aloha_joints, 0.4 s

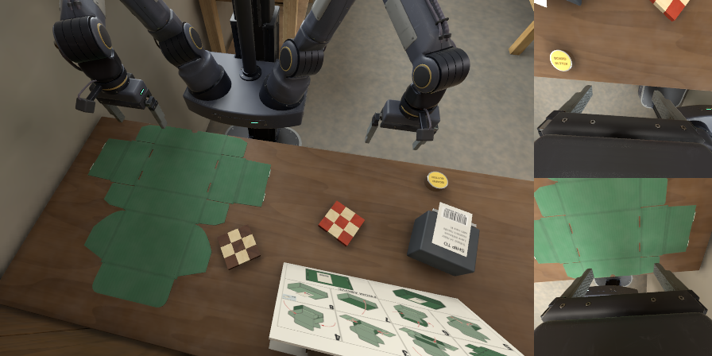R joints -15 13 5 94 -20 81 25, 413 -166 1027, 0 0 -100, 0 -100 0, 110. L joints 36 3 1 95 -17 72 -31, 328 479 974, 0 0 -100, 0 -100 0, 110. Torso joints 432. Base. Camera 776 260 1548, -44 -12 -89, -20 98 -4
[0.620, 0.049, 0.010, 1.653, -0.302, 1.249, -0.541, 1.00, -0.259, 0.224, 0.096, 1.641, -0.353, 1.416, 0.433, 1.00, 0.432, 0.000, 0.000, 0.000]

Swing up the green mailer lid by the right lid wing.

[0.523, -0.068, 0.093, 1.873, -0.352, 1.097, -0.529, 0.64, -0.261, 0.379, 0.030, 1.491, -0.352, 1.389, 0.719, 0.69, 0.432, 0.000, 0.000, 0.000]
